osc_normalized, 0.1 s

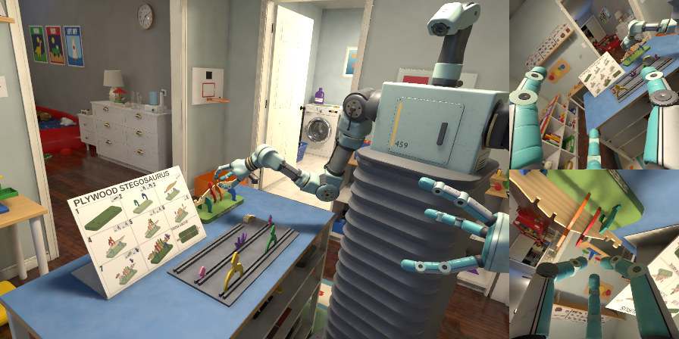R 275 -667 187, 39 -71 -59, 87 48 -1, 24, tips 0 -20 147, 17 10 147, -17 10 146. L 437 149 415, 12 -99 -7, -98 -11 -16, 142, tips 0 82 147, 71 -41 147, -71 -41 147. Base. Camera 989 287 652, -65 -69 -32, -74 67 7

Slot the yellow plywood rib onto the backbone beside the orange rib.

[0.061, 0.123, -0.010, 0.000, 0.006, 0.108, 0.66, 0.000, 0.000, 0.000, 0.000, 0.000, 0.000, 0.000, 0.000, 0.000, 0.000, 0.000, 0.000, 0.000, 0.000, 0.000, -1.00, 0.000, 0.000, 0.000, 0.000, 0.000, 0.000, 0.000, 0.000, 0.000, 0.000, 0.000, 0.000]
